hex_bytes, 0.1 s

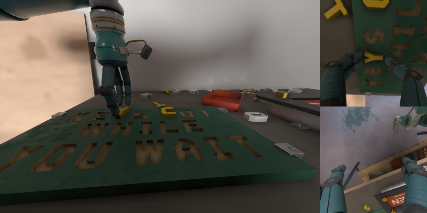R 530 -23 -80, 1 100 -1, -94 1 34, 126, tips 0 -75 146, 12 74 147, -12 74 147. L -100 85 251, 0 100 1, 6 1 -100, 52, tips 0 35 146, 12 -34 147, -12 -34 147. Base. Camera 132, 0 34 94, 100 0 0

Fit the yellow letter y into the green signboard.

8008008008008008000008008008008008008008008008008007FF7FA800800800C398007CA800800836800800836800800800800
